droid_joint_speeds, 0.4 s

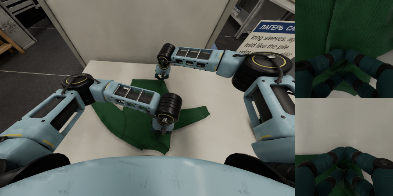R joints 91 23 -103 80 -106 69 -23, 599 -93 54, 34 -3 -94, -8 -100 0, 0, tips 19 -3 131, 19 6 132, -19 8 132, -19 -8 132. L joints 73 5 -91 117 -106 96 16, 253 -63 51, 0 0 -100, -9 -100 0, 0, tips 18 8 130, 19 -8 130, -19 -8 130, -19 8 130. Torso joints 641. Base. Head 0 57. Camera 124 -1 527, 54 0 -84, 0 -100 0

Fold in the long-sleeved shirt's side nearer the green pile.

[0.00, 0.00, 0.00, 0.00, 0.00, 0.00, 0.00, 1.00, 0.000, 0.000, 0.000, 0.000, 0.000, 0.000, 0.000, 0.000, 0.000, 0.000, 0.000, 0.000, 0.01, 0.07, -0.01, 0.02, -0.01, -0.05, -0.18, 0.79, 0.000, 0.019, 0.000, 0.000, -0.020, 0.000, 0.000, -0.020, 0.000, 0.000, 0.020, 0.000, 0.000, 0.000, 0.000, 0.000, 0.00, 0.00]
